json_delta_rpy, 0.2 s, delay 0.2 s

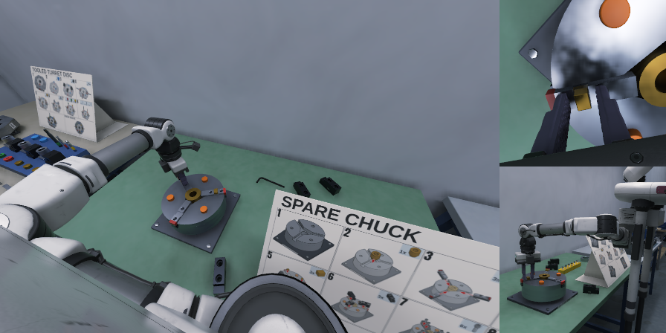R 557 426 127, 1 0 -100, -50 -87 0, 28. Base. Camera 247 29 614, 67 25 -70, 35 -94 0

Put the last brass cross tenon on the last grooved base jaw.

{"arm": {"position": {"x": 9.6, "y": -7.8, "z": 16.1}, "rotation": {"roll": 0.7, "pitch": 0.8, "yaw": -0.5}}}
